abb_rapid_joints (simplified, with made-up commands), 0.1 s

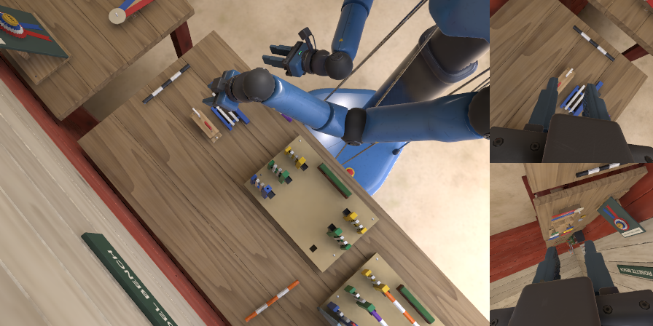R joints -43 -27 136 -63 -103 -89, 330 -247 238, 53 -69 -49, 84 49 22, 34. L joints -40 32 97 3 -94 -5, 552 -189 324, 41 -41 -82, -71 -70 0, 34. Torso joints 759. Base. Camera 666 213 1506, -9 -16 -98, -88 47 0
T_ROB_R: MoveAbsJ [-42.8,-27.4,135.7,-63.0,-103.4,-88.8], v10, fine, tool0;
T_ROB_R: g_MoveTo 33.9;
T_ROB_L: MoveAbsJ [-39.6,32.1,96.9,3.3,-93.9,-4.7], v10, fine, tool0;
T_ROB_L: g_MoveTo 34.2;
Set_torso [758.8];
Set_base [0.0,0.0,0.0];

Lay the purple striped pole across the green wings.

T_ROB_R: MoveAbsJ [-42.7,-27.6,135.8,-62.9,-103.2,-88.8], v40, fine, tool0;
T_ROB_L: MoveAbsJ [-39.7,32.2,96.8,3.2,-93.8,-4.7], v60, fine, tool0;
Set_base [1.9,7.4,-1.5];
